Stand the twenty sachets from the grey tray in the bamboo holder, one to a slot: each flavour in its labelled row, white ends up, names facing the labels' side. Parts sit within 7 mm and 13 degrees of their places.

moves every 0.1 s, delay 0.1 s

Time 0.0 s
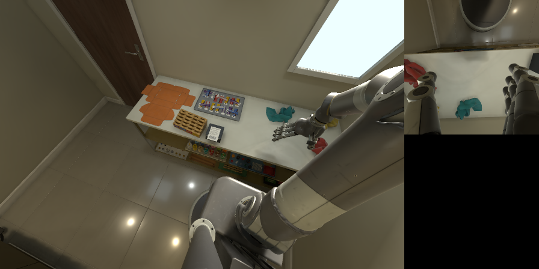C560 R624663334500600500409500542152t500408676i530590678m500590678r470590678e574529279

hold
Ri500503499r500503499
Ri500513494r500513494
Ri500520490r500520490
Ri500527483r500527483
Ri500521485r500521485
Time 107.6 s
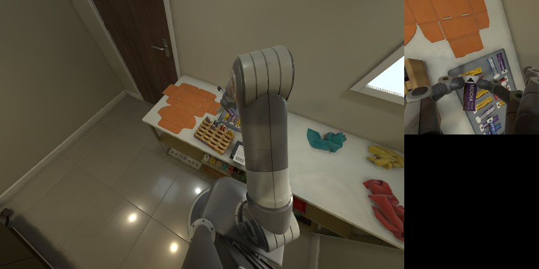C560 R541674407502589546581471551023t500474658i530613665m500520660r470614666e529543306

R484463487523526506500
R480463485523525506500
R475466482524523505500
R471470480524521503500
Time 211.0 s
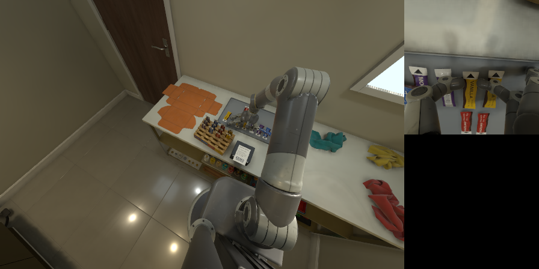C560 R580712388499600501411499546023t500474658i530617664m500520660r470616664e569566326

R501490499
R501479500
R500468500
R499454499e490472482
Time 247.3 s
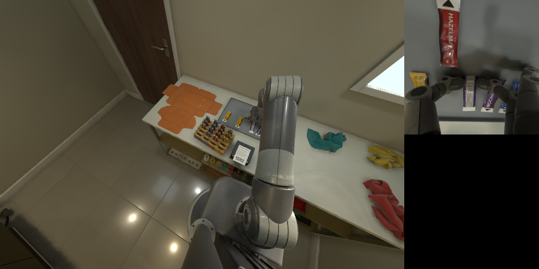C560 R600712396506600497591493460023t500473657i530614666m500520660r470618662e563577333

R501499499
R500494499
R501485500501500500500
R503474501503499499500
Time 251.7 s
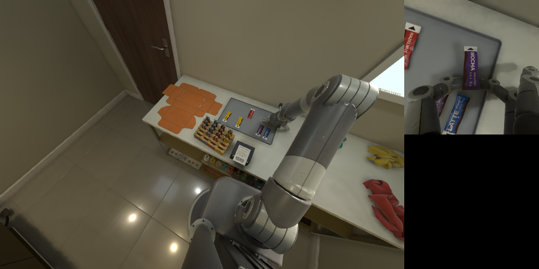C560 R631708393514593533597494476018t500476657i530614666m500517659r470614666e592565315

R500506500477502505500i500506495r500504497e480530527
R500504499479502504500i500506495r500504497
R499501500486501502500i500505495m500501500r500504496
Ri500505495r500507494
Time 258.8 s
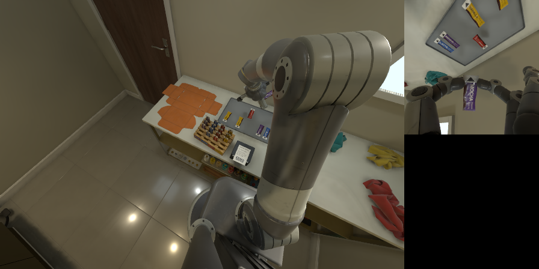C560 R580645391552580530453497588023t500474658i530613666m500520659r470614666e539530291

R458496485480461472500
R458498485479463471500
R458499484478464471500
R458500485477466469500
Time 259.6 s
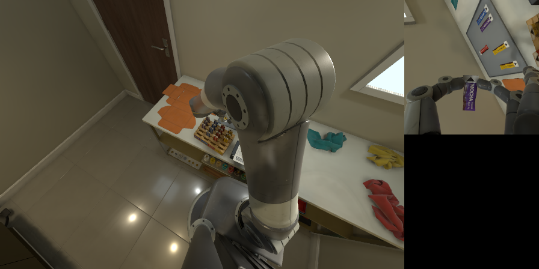C560 R544643379569552550446583488023t500474658i530613666m500520659r470614666e521531285

R458505484474474463500
R458507484474476462500
R459509484475479460500
R458511485475481459500
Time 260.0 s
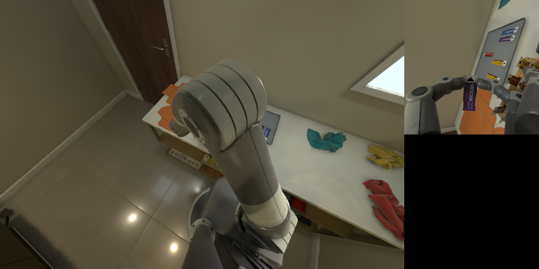C560 R525645372571534561510581442023t500474658i530613666m500520659r470614666e506537284

R458514485475483458500
R458518484475485457500
R457522485476488456500
R457531488479491461500e452552493
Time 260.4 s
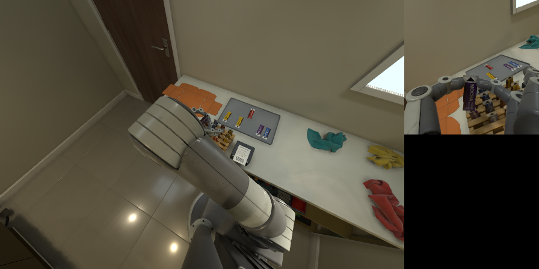C560 R506651366570513570565527429023t500474658i530613666m500520659r470614666e485551282

R461540493484494469500e459556497
R480540506490497481500
R499534519496499492500
R511523524499499498500
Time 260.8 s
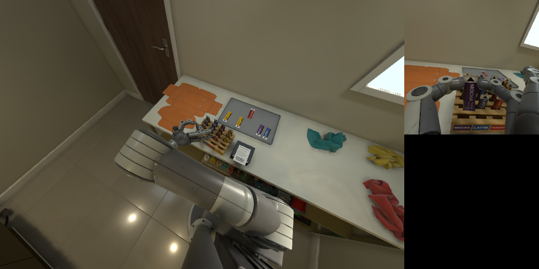C560 R494669367568500573572483433023t500474658i530613666m500520659r470614666e466578283

R513514521
R509506511
hold
hold
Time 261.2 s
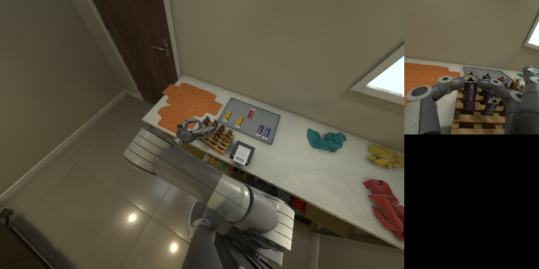C560 R497673373568500574573483433023t500474658i530613666m500520659r470614666e466582286

hold
R500500500
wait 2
R501504501500500499500
R501508502501499499500
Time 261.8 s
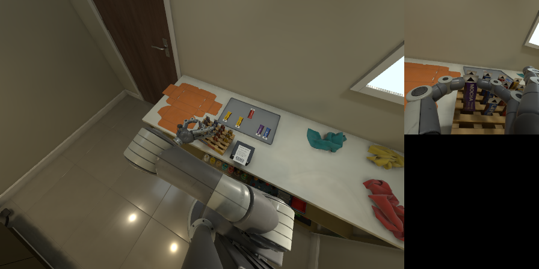C560 R497673373567501574573483434023t500474658i530613666m500520659r470614666e466581287

R498509503
R495507503501500500500
R499507500502500502500
R504508497504500505500
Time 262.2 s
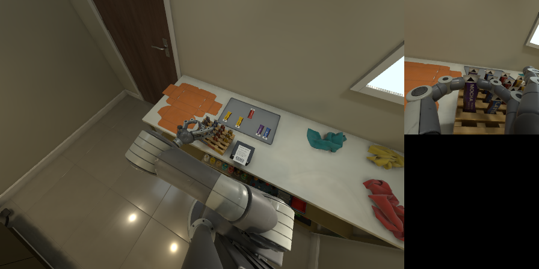C560 R496676374567499574573484434023t500474658i530613666m500520660r470614666e465586287

R507511494505500508500
R508514493506500508500
R506515495504500505500
R503513497501500503500
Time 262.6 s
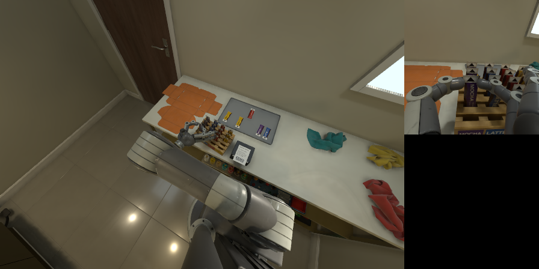C560 R499681372567500574574496433023t500474658i530613666m500521660r470614666e465589288

R501507499
R501502500500500500500
hold
hold
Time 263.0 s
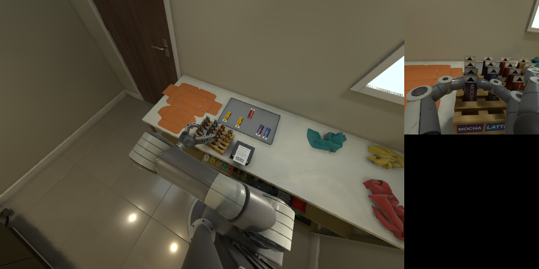C560 R499685371567500574574499433023t500474658i530613666m500520660r470614666e464591289

R499500499m500499500
R499499498t500499500m500499500
R497496496t500498500m500502500
R495492494t500497500m500503500
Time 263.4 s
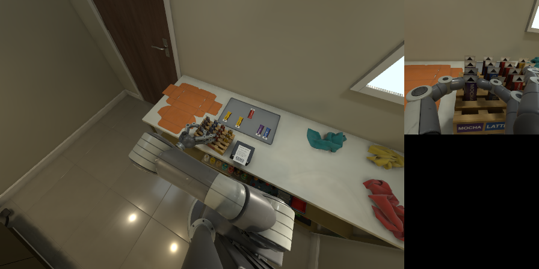C560 R499685371567501574574498433024t500474658i530613666m500521660r470614666e464591288

R493482492t500496500m500504499e502484494
R493470492i500505496m500506500r500505496e505473491
R496455494i500508494r500508494e510461487
R500444496502502502500i500509493r500508493e516453486
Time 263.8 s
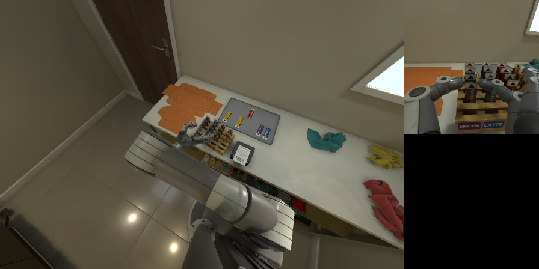C560 R496674367567501575575498433032t500470657i530616664m500526660r470616664e467578284

R510440499504508508500r500506495
R521443502506514514500i500504497r500503497
R532456504507522519500r500505496
R540469505506527523500i500501499
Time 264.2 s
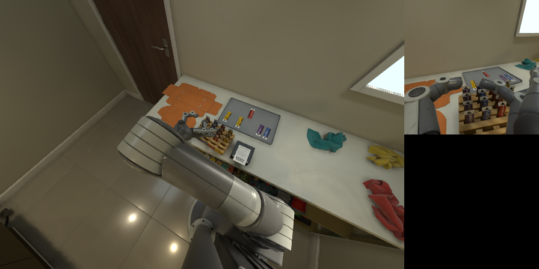C560 R502649367577508564562514423035t500469657i530624657m500528660r470621660e480557283

R544481507505529525500
R546490506505529525500r500501499
R546496506506529524500
R545500506506529524500
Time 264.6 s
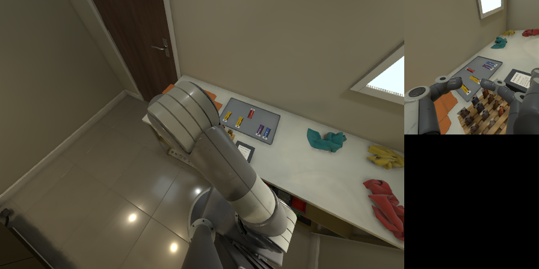C560 R520643368589532533521535409035t500469658i530624657m500528660r470625657e494548289

R546503506506529524500
R547505505507528523500
R548508504509529523500
R547511504510529522500
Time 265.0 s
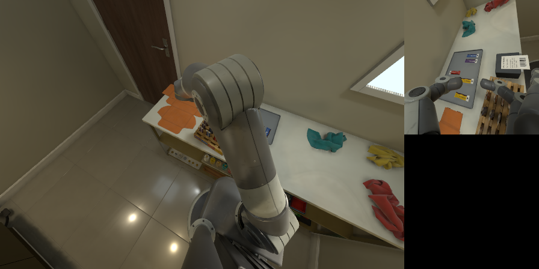C560 R542645370576565496460542419035t500469658i530624657m500528660r470625657e517540298

R548514504511529521500
R548517503511529521500
R547521503512530520500
R547526503513530518500
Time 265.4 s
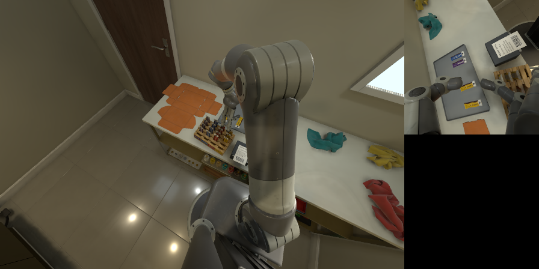C560 R563653371546587480417533455035t500469658i530624657m500528660r470625657e536538303

R546531502514530516500
R545536501514531515500
R542542500515532514500
R540547500515532512500
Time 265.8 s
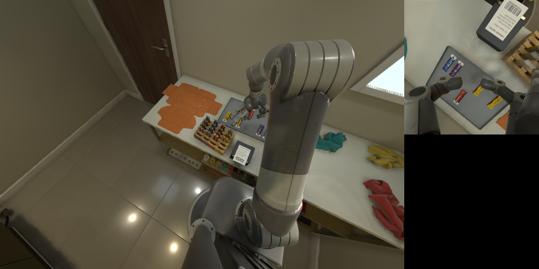C560 R583668372515598485401516507035t500469658i530624657m500528660r470625657e553541307

R536551500513530509500e533516515
R532553499511526506500e530521517
R524551499507518503500e524524518
R517545499503510501500
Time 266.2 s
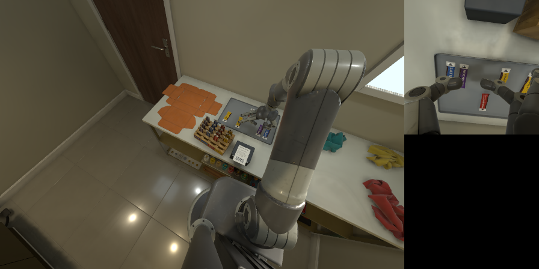C560 R596687373500600499412501547035t500469658i530624657m500528660r470625657e564547312

R509536500500503499500
R504527500499499499500
R500515499
R500505499
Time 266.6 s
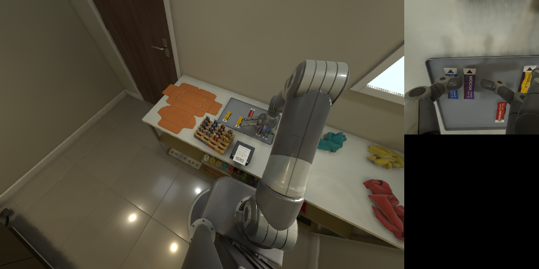C560 R602704372500600500416500555035t500469658i530624657m500528660r470625657e570558320

hold
R499500500
hold
hold
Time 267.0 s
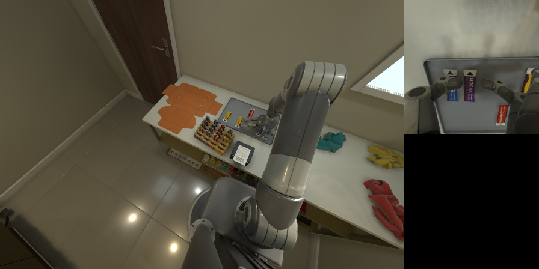C560 R602705373500600500416500554035t500469658i530624657m500528660r470625657e570558320

hold
R501507500
R501515500499500500500
R501517500
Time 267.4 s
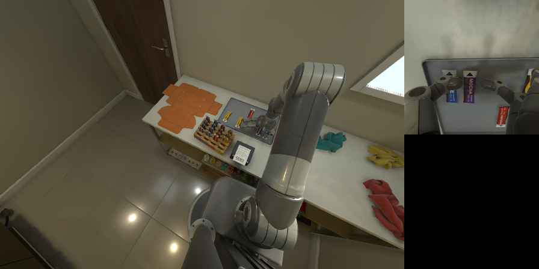C560 R602707373500600500416500554035t500469658i530624657m500528660r470625657e570559321

R500514500
R500508499
hold
Rt500500501
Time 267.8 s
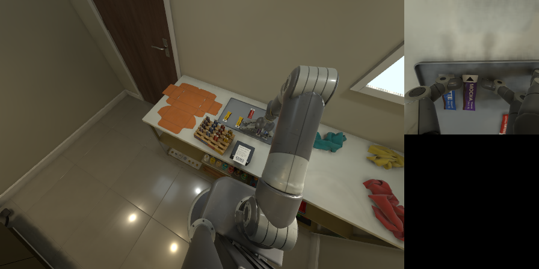C560 R602711373500600499416500554035t500470657i530624657m500528660r470625657e571563323

hold
Rt500504501m500496500
Rt500505501m500495500
Rm500495500
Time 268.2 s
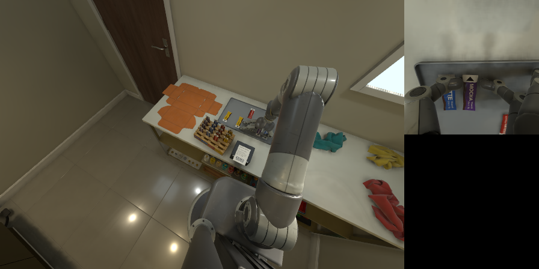C560 R602711373500600499416501554031t500472657i530624657m500526660r470625657e571563323

Rt500503500m500495500
Rt500503500m500495500
Rt500498500m500499500
Rt500500499i500496503m500498499r500497503
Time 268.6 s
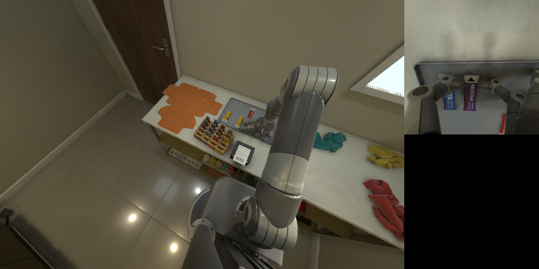C560 R602712373500600499416501554023t500475658i530624657m500521660r470625657e571563323

Ri500494505r500495504
R500502499t500501500i500494505m500497499r500495504
Ri500495504r500496503
R500502500i500495504r500494504
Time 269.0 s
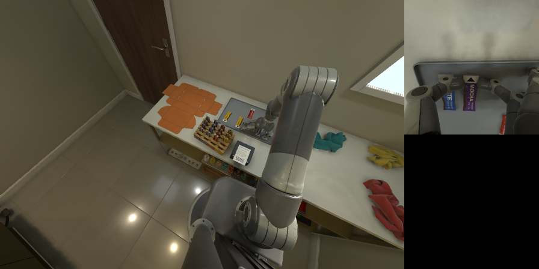C560 R602712373500600500416500554023t500474657i530619661m500521660r470620661e571563323

Ri500495504r500494505
Ri500495504
hold
hold
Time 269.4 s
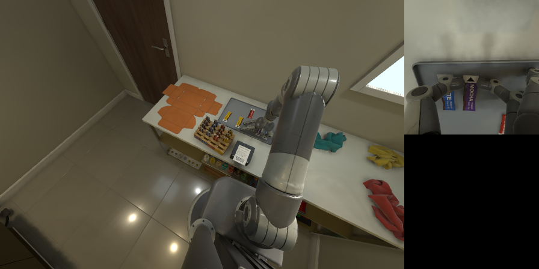C560 R602712373500600500416500554023t500474657i530617663m500520660r470618663e572563323

Rr500498501
hold
R501498499
R501492499i500496503r500495503
R500482499
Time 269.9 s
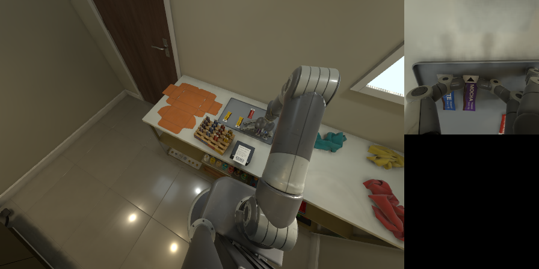C560 R602711372499600500416500554023t500474658i530615665m500520660r470616664e571562322

R499471500
R498458500
R497446500e484469478
R493439499501497498500
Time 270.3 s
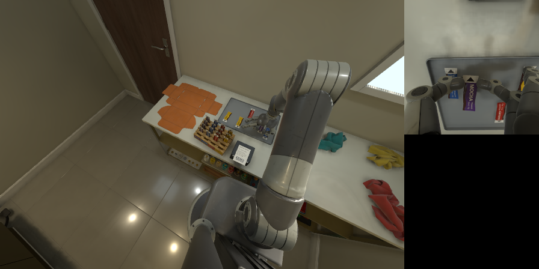C560 R602696372500600500416500554023t500474658i530613666m500520660r470612666e567551314

R488437499503493497500
R480439498501484493500
R473444497498475488500
R464452497495470486500
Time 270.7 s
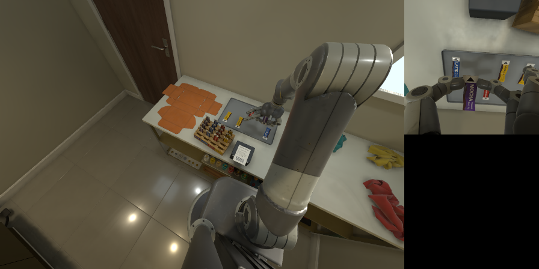C560 R596672372506600503410504543023t500474658i530613666m500520660r470612666e559538303

R457461497493467485500
R454470496491466485500
R451476496491467485500
R450483495490467484500
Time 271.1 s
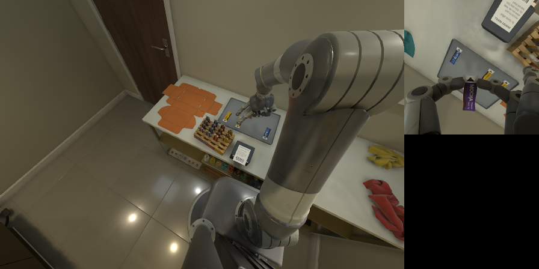C560 R577652370528596503405528487023t500474658i530613666m500520660r470612666e543528287

R450488495490467483500
R450493495490468482500e471501495
R451496495489470481500
R453498495490471480500
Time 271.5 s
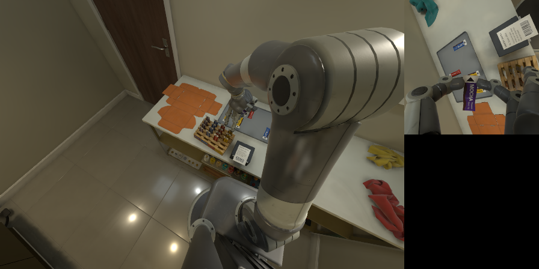C560 R555647368550586509434544440023t500474658i530613666m500520660r470612666e531528284

R455500495491471479500
R456503494491472477500t500502499m500499500
R457505494491473476500
R459507494492474474500
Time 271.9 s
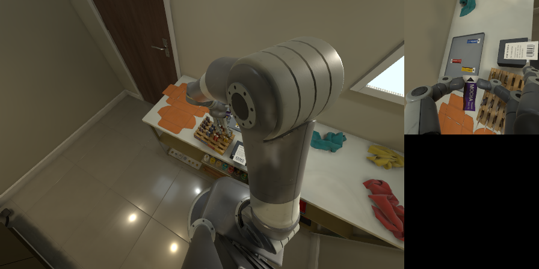C560 R535647366569568524483547413023t500474658i530613666m500520660r470612666e517533285

R461508494493475473500
R461511494494476473500
R462514494494477472500
R464516494495477470500
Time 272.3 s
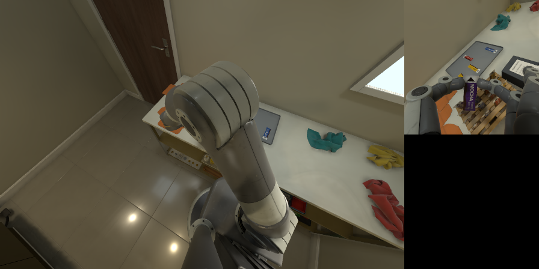C560 R520650365578545544529536411023t500474658i530613666m500521660r470612666e502540286

R465519494496478470500e445541487
R466524495496479471500
R465528496496479471500
R469533500496483477500
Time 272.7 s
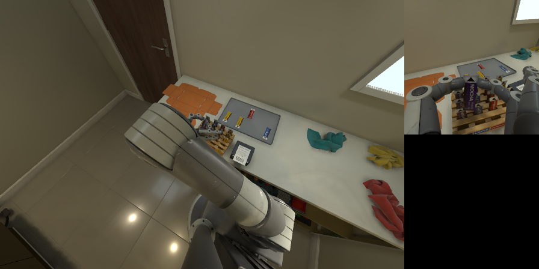C560 R504657363572515567568506426023t500474658i530613666m500521660r470612666e478558282

R476536504497489486500
R488532509498494494500
R499525512498498498500
R504514509
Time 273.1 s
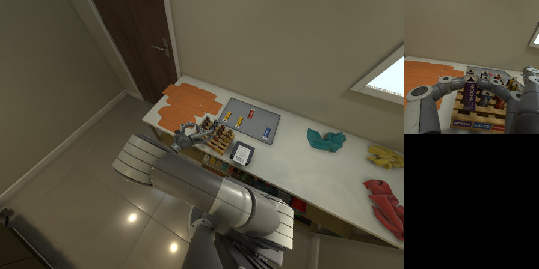C560 R493673366560502580579483441023t500474658i530613666m500521660r470612666e464580281

R503505503
hold
hold
hold
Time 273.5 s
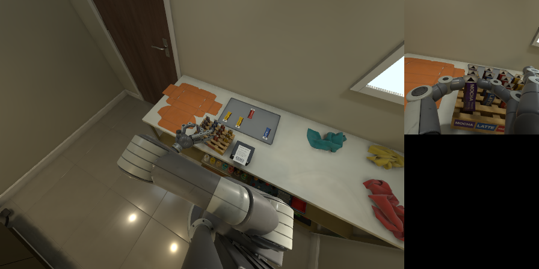C560 R494676368561502580579483441023t500474658i530613666m500521660r470612666e464581282

R500503501501500500500
R499507502502500500500
R496508504
R495507504
